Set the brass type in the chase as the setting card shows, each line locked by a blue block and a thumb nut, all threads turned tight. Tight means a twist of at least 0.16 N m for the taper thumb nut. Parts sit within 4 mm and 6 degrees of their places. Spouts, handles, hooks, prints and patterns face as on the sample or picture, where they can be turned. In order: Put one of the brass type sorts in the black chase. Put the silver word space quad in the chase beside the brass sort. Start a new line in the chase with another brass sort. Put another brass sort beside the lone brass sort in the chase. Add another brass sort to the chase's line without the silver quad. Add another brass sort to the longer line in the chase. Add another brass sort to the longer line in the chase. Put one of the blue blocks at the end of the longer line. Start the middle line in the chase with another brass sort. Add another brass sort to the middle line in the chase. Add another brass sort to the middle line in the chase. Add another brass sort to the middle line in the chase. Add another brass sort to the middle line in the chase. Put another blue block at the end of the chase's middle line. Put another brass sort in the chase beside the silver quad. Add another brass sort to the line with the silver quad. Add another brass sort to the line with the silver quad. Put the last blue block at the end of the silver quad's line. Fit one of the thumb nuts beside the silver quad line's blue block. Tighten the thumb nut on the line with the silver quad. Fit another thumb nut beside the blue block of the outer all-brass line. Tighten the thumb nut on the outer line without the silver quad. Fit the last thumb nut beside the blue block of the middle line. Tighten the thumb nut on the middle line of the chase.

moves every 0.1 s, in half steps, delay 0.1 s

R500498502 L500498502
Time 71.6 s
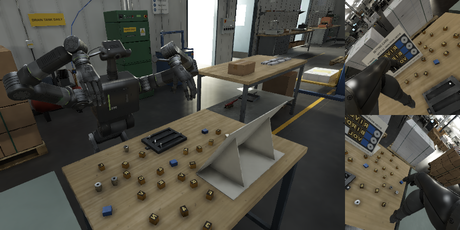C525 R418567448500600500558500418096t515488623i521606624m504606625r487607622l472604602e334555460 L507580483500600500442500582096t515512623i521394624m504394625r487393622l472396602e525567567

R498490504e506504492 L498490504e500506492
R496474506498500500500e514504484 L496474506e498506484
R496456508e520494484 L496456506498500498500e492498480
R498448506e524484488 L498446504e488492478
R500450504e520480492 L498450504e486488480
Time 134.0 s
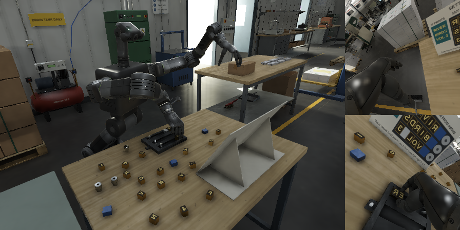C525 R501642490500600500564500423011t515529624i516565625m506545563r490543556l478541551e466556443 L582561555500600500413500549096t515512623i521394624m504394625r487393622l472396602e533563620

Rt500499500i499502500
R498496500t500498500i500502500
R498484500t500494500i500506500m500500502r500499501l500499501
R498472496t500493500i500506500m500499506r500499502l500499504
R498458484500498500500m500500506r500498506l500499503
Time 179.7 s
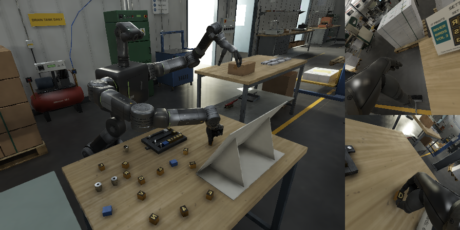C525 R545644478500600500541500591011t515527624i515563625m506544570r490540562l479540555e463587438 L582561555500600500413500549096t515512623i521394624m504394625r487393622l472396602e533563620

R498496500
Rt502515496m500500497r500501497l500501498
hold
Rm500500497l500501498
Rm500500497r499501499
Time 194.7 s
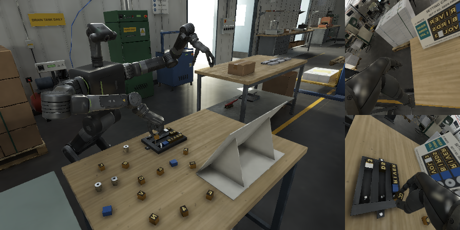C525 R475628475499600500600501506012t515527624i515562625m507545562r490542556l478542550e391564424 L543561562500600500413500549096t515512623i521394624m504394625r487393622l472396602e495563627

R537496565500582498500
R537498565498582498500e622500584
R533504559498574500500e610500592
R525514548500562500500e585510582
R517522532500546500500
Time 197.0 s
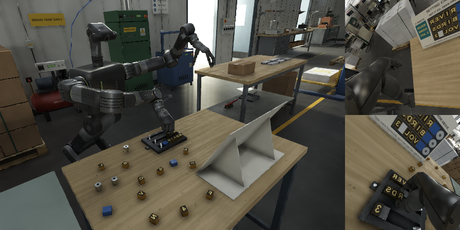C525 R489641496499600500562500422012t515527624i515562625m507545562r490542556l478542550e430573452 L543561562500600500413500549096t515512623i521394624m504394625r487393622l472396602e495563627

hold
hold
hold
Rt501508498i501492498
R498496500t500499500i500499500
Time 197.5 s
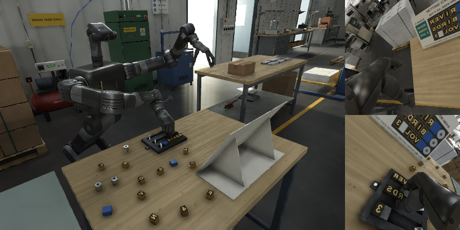C525 R489642496499600500562500422012t515527624i515562625m507545562r490542556l478542550e430574452 L543561562500600500413500549096t515512623i521394624m504394625r487393622l472396602e495563627

Ri500501500
Rt500499500i500502500
Rt500499500i500502500
R498494500t500498500i500502500
R498484498t500493500i500509500m500499504r500500503l500499503
R498470496t500495500m500498507r500499503e498478498
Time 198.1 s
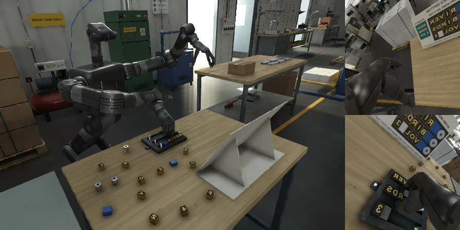C525 R489641496499600500562500422017t515523624i515566626m507545562r490542556l478542551e430573452 L543561562500600500413500549096t515512623i521394624m504394625r487393622l472396602e495563627

R504458482500494500500t500498500m499499509r500498507l501498506e488468486
R513452464500484500500r500500504l501499503
R523464436500470498500m500500504r500500504
R534482413502458498500m500500502l500500502
R542494393502450500500m500500502r500500502e435498437
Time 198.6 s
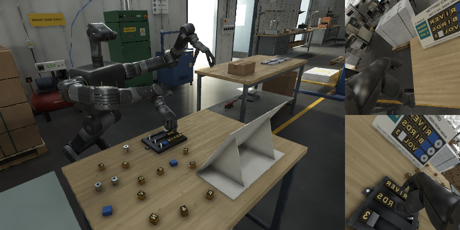C525 R492632489500600499571500430024t515520624i515574626m506543572r490541562l478540556e425568446 L543561562500600500413500549096t515512623i521394624m504394625r487393622l472396602e495563627

R546498383500444500500r500500502e437504445
R548498381500442498500l501500502e443508455
R548498383502442498500
R542500393502448498500r500499501e478512484
R538498403500454498500e496514496
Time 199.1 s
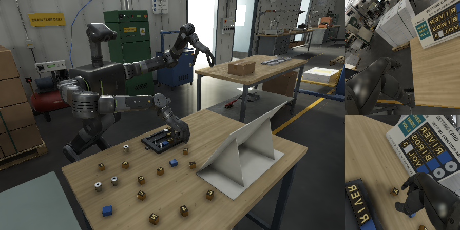C525 R505631459499600500596501473024t515520624i515574626m506543574r490541565l479540559e410569433 L543561562500600500413500549096t515512623i521394624m504394625r487393622l472396602e494563627

R536500413500460498500
R533510419500462498500
R527520434500466498500
R515526456500476498500
R506524480498488498500
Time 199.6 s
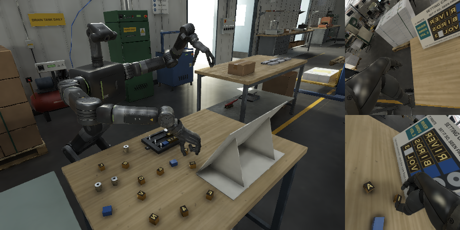C525 R515634436499600501600500510024t515520624i515574626m506543574r490540566l479540559e413577435 L543561562500600500413500549096t515512623i521394624m504394625r487393622l472396602e494563627

R500512492
R498500498
R496498500500500500500
hold
hold
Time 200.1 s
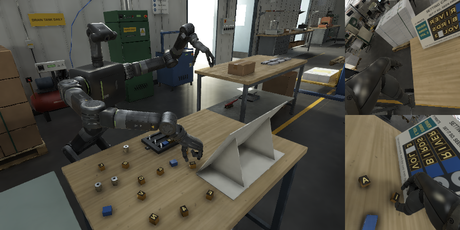C525 R516637433500600501599500515024t515520624i515574626m506543574r490540566l479540559e415581437 L543561562500600500413500549096t515512623i521394624m504394625r487393622l472396602e494563628

R498512498t500504500i500494500
R498526498498500500500t500505500
R496530500t500505500i500494500
R498522502t500504500i500493500
R498512502t500504500i500494500
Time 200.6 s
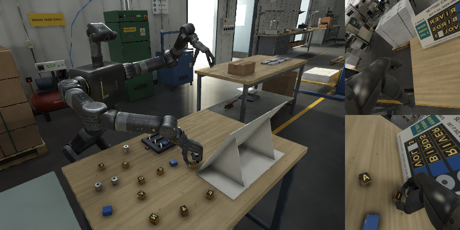C525 R516642433500600500599500515016t515525624i515569626m506543574r490540566l479540559e416583437 L543561562500600500413500549096t515512623i521394624m504394625r487393622l472396602e494563627

Rt500504500i500493500
R496498500t500501500i500496499
Rt501506498i501492497m500500499r500500499l500500499
Rt501512497i502487496m500500497r500500497l500500497
Rt501516496i502485495
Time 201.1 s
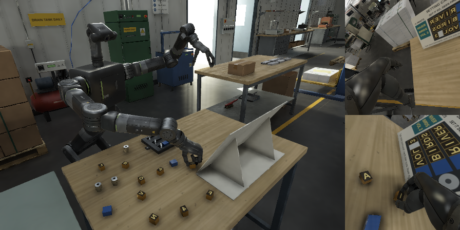C525 R516644433500600500599500515012t515526624i515563625m506543573r490540565l479540559e416584437 L543561562500600500413500549096t515512623i521394624m504394625r487393622l472396602e494563627

Rt501515496i502486496m500500497r500500497l501501497
Rm500500497r500500497
R498494500m500500497l501501498
R498482500i502485495m500500497r500500497l500500498
R498468502
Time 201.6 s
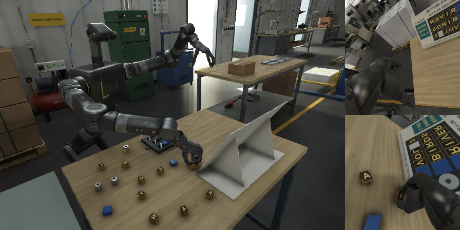C525 R516643433500600500599500515011t515527624i515563626m506544569r490540561l479541555e416584437 L543561562500600500413500549096t515512623i521394624m504394625r487393622l472396602e494563627

R494452508500492498500m500500497r500501497l500500498e496474494
R486440520500480500500
R477440538500462500500m500500497r500501498l500501498
R469452555502446500500
R461474569502432500500
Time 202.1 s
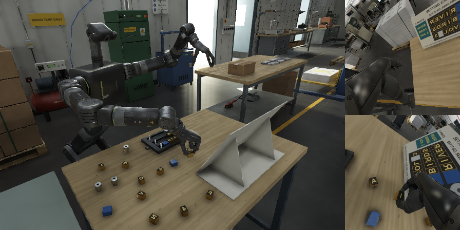C525 R513630439500600500594500535011t515527624i515563626m506544565r490541557l478541552e414578435 L543561562500600500413500549096t515512623i521394624m504394625r487393622l472396602e494563628

R457490577500422500500m500501499r500501499
R454496583500416500500e518510514
R454498583502414500500e526506520
R454498585502414502500m500501499r499502499e531506529
R454498583502416502500e535508533
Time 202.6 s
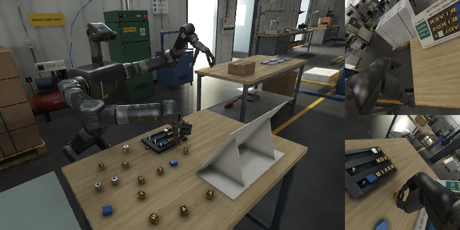C525 R500629462500600500539500592011t515527624i515563626m507545563r490542556l478542551e417581438 L543561562500600500413500549096t515512623i521394624m504394625r487393622l472396602e495563627

R454498585502416502500e537504537
R452500585500416502500e541504541
R454498583500418500500e541502543
R457500579502420500500e539502545
R461508567500430502500e535504543
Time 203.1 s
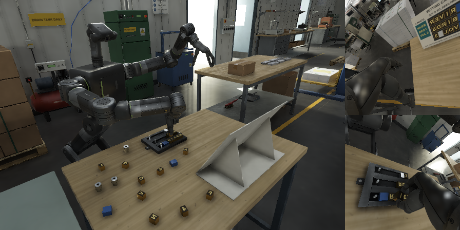C525 R489629485501600501463500593012t515527624i515563626m507545562r489543556l478542551e427581448 L543561562500600500413500549096t515512623i521394624m504394625r487393622l472396602e495563627

R469516551500446502500e527508536
R479522534500466502500
R488524520500482500500
R492516508500492500500
hold
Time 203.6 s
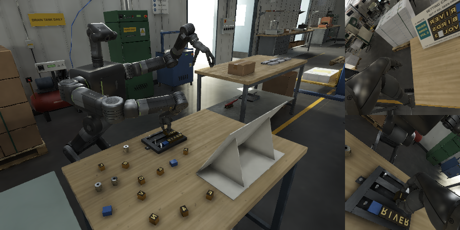C525 R485634493500600500438500578012t515527624i515563626m507545562r489543556l478542551e431584453 L543561562500600500413500549096t515512623i521394624m504394625r487393622l472396602e495563627

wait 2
R498500500
R496506500500502500500
R496516500
R498522500
R498522502
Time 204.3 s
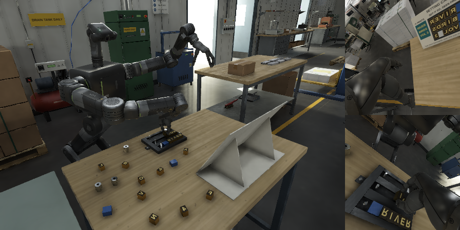C525 R484636493499600500438500578012t515527624i515563626m507545562r489543556l478542551e431585453 L543561562500600500413500549096t515512623i521394624m504394625r487393622l472396602e495563627

R498518502
R500512500
R500508500
R498504500
hold
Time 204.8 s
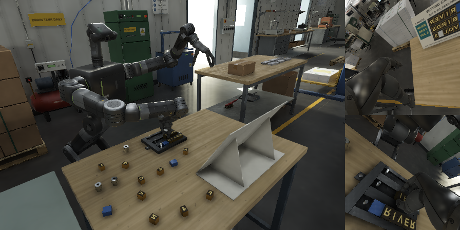C525 R485641494499600500438499578012t515527624i515563626m507545562r489543556l478542551e431588455 L543561562500600500413500549096t515512623i521394624m504394625r487393622l472396602e495563627

hold
Rt501511497i502489497
R498496500t500504499i500496499
Rt500499500i500501500
Rt500499500i500501500
Rt500498500i500501500
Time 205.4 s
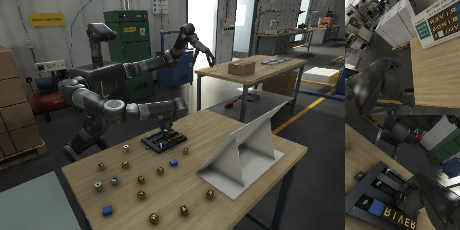C525 R485641494499600500438500579014t515526624i515565626m507545562r489543556l478542551e431588455 L543561562500600500413500549096t515512623i521394624m504394625r487393622l472396602e495563627

R498494500t500498500i500502500
R498486500t500495500i500507499m500500502r500499501l500499501
R496474498t500494500i500509499m500497504l500499504
R488460488500498500500t500496500i500506500m500499506r500498506l500499503
R478454476500494500500m500500506r500499504l501499505e486472476
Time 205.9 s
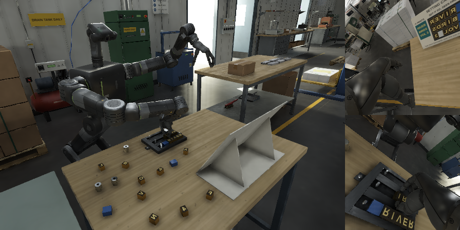C525 R485639494499600500438500578021t515521624i515571625m507545564r490542557l478541553e431587454 L543561562500600500413500549096t515512623i521394624m504394625r487393622l472396602e495563627

R461462455500490500500m500500506r501497504l501499504e473476462
R447476439500486500500m500500505r500499505l501499504e461488451
R435488423502482500500e449496443
R428498413500480500500m500500502r500501503e441494441
R424498407500478500500e437478443
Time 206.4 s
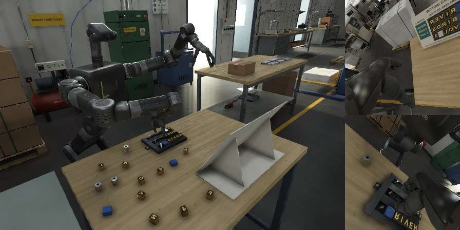C525 R474631481500600500430500571024t515520624i515574626m507544573r490540565l478539559e422582443 L543561562500600500413500549096t515512623i521394624m504394625r487393622l472396602e495563627

R424496407500478500500r500500501e435464447
R422498407500478500500e435458453
R424498409500478500500e433460459
R426498411500478500500e439462467
R428502415500480502500e437474471
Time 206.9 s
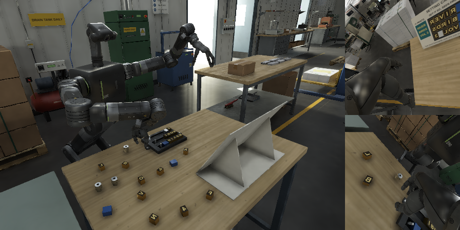C525 R454631456501600500417501556024t515519624i515574626m507543574r490540566l479539559e403574428 L543561562500600500413500549096t515512623i521394624m504394625r487393622l472396602e494563627

R437508427500484502500e450486479
R451520443500488502500
R471524465500490500500
R484526482
R494516494498498500500
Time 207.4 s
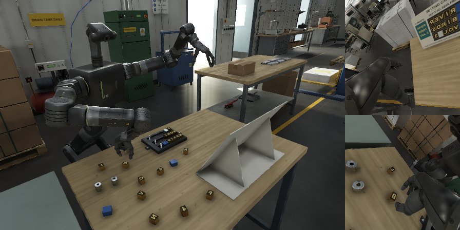C525 R439635439500600501410500543024t515519624i515574626m507543574r490540566l479539559e390571423 L543561562500600500413500549096t515512623i521394624m504394625r487393622l472396602e495563627

hold
hold
R498496500
hold
R498498500
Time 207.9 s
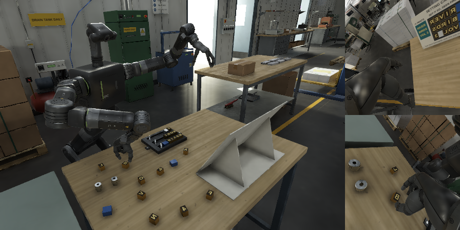C525 R439637438500600500409500542024t515519624i515574626m507543574r490540566l479539559e390572423 L543561562500600500413500549096t515512623i521394624m504394625r487393622l472396602e495563627

R498506502t500505500i500494500
R498520502
R498528500i500494500
R498528500t500504500i500494500
R498518502i500494500
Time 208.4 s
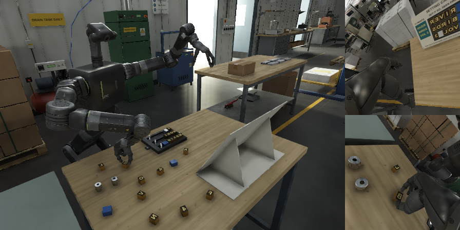C525 R439642438500600500409500543016t515524624i515568626m507543574r490540566l479539559e390574423 L543561562500600500413500549096t515512623i521394624m504394625r487393622l472396602e495563627

Rt500504500i500496500
R498500500t500499500
Rt501505499i501493498r500500499
Rt501511497i502488496m500500497r500500497l500500498
Rt501515496i502485495l501500497
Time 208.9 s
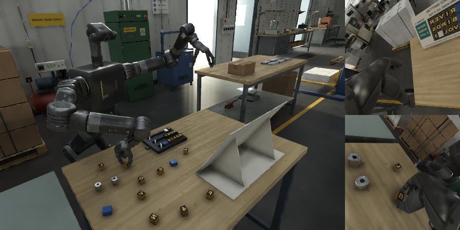C525 R439644438500600500409500542012t515526624i515563626m507544574r490540565l479539559e390575423 L543561562500600500413500549096t515512623i521394624m504394625r487393622l472396602e495563627

Rm500500497r500500497
Rm500500497r500500497l501501497
Rm500500497r500500497
R498490502m500500497r500500497l500500498
R498478500m500500497r500501497l500500498
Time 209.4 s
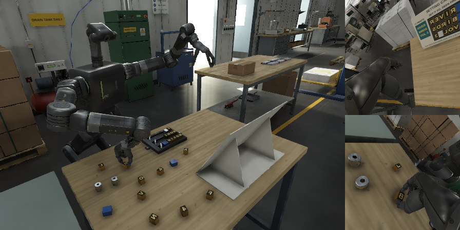C525 R439644438500600500409500542011t515527624i515562625m507544569r490540561l479540555e390575423 L543561562500600500413500549096t515512623i521394624m504394625r487393622l472396602e495563627

R500460502500504500500
R504446508500512500500m500500497r500501498l500501498e498474500
R510440516498528500500
R518444524500544500500m500500497r500501498
R523460530500560500500
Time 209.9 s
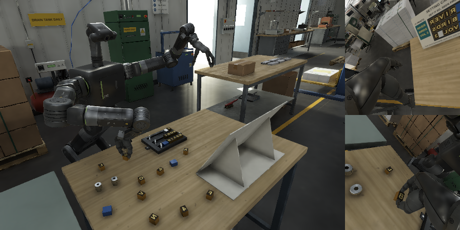C525 R441630441500600500420500559011t515527624i515562625m507544564r490541557l478541552e389570423 L543561562500600500413500549096t515512623i521394624m504394625r487393622l472396602e494563627

R527478536500572500500m500501498r499501499l500501499e486498496
R529492541500580500500e478500494
R531496543500584500500e470500491
R531498543500584498500e466498491
R531498543500584498500e462500491
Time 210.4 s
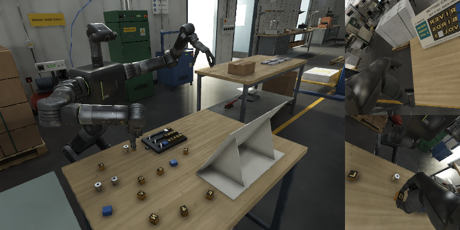C525 R449628450499600499472500596012t515527624i515562625m507545562r490542556l478542551e385570422 L543561562500600500413500549096t515512623i521394624m504394625r487393622l472396602e495563627

R531498543500582498500e466496493
R529500543502582498500e464496493
R531498543500584498500e468488495
R531498543500584498500e480480500
R529498541500578498500e490472502
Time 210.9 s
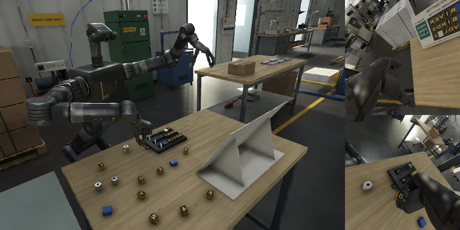C525 R458628461499600499547501588012t515527624i515562625m507545562r490542556l478542551e376568420 L543561562500600500413500549096t515512623i521394624m504394625r487393622l472396602e495563627

R525498536500568498500e502458504
R523500532500564498500
R523496530500560498500
R519496530500558500500e528470511
R517498530500556500500e534500507
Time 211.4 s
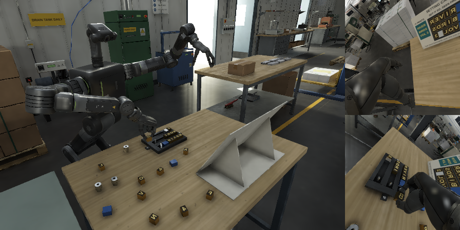C525 R465628470499600500589501545012t515527624i515562625m507545562r490542556l478542551e378558422 L543561562500600500413500549096t515512623i521394624m504394625r487393622l472396602e495563627

R521500532500560500500e544530503 Le500500498
R525498534500568500500e558540507
R531496537500576498500e580520521
R533494539500580498500
R531496543500582498500
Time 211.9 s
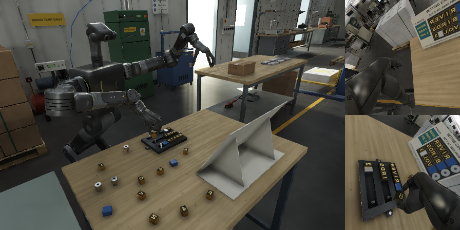C525 R472628479499600501599501485012t515527624i515562625m507545562r490542556l478542551e392562425 L543561562500600500413500549096t515512623i521394624m504394625r487393622l472396602e495563627

R529498543498582500500
R527504538498576500500e607500574
R523514530500562500500e583506566
R514524520500544500500e557516549
R506526510500526500500
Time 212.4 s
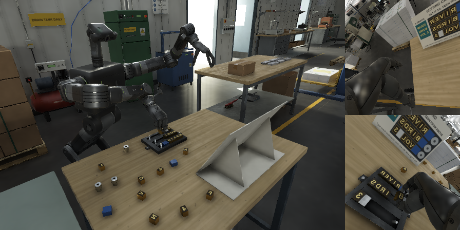C525 R480630489500600501569500428012t515527624i515562625m507545562r490542556l478542551e419563441 L544561562500600500413500549096t515512623i521394624m504394625r487393622l472396602e495563627

R500520504500512500500t502515496r500501499
R498510500
hold
hold
hold
R500500498
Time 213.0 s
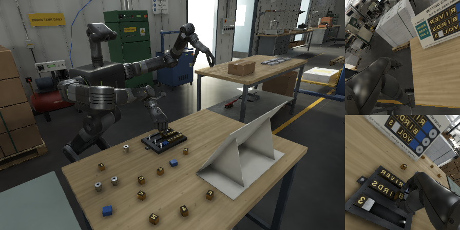C525 R481634490500600500563500422012t515527624i515563625m507545562r490543556l478542551e424566445 L543561562500600500413500549096t515512623i521394624m504394625r487393622l472396602e495563627

R502504496
R500514496
R498522498
R498522500
R500518502
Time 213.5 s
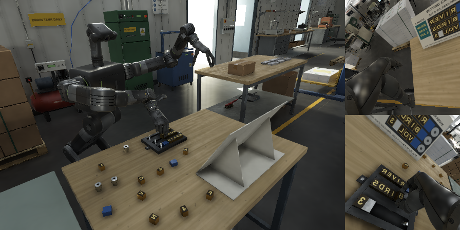C525 R481638490500600501563501422012t515527624i515563625m507545562r490543556l478542551e424568445 L543561562500600500413500549096t515512623i521394624m504394625r487393622l472396602e495563627

R500514502
R498510500
R498504500
hold
hold
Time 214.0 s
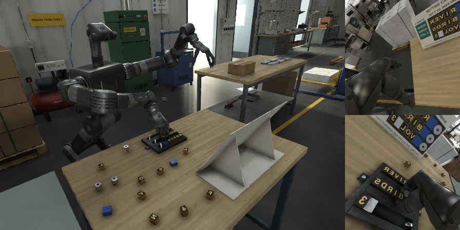C525 R482642490500600500563501422013t515526624i515564625m507545562r490543556l478542551e425571445 L543561562500600500413500549096t515512623i521394624m504394625r487393622l472396602e495563627

Rt501511497i501490497
Rt500504499i500497499
Rt500499500i500501500
R498496498t500499500i500501500
Rt500498500i500501500
R498494500t500498500i500502500
R498484500t500495500i500507500m500500502r500499501l500499501
R498472496500502500500t500494500i500508500m500499506r500499502e498480500
R500462482500504500500t500496500m500498507r500498506l501498505e490474492
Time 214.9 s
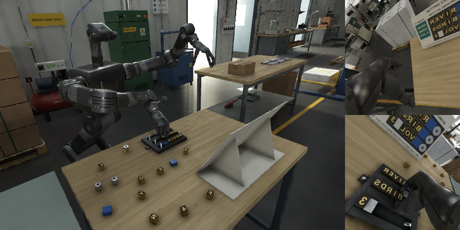C525 R482639490500600500563500422020t515522624i515569625m507545563r490542556l478541551e425570445 L543561562500600500413500549096t515512623i521394624m504394625r487393622l472396602e495563627

R505460464500504500500t500499500i500503500m499499507r500499504l501499503e482474486
R513472436500508500500m499500506l501499503
R522486410500512498500r500501504l501498503
R524496390500514500500
R526498380500516500500m500500501l500500502
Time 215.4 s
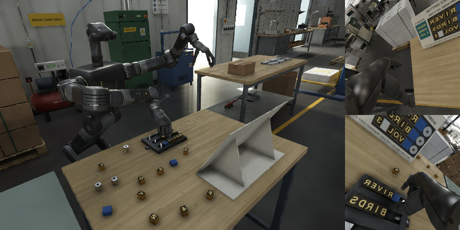C525 R486633475500600500557500418024t515519624i515574626m506543573r490541563l479538557e419565440 L543561562500600500413500549096t515512623i521394624m504394625r487393622l472396602e495563627

R528498376498516498500r500500502e472502477
R528500384498514498500l500501501e478500484
R524502400498512498500r500499501l501500502
R517508420500512500500r500499501
R511516448500508500500l500500501
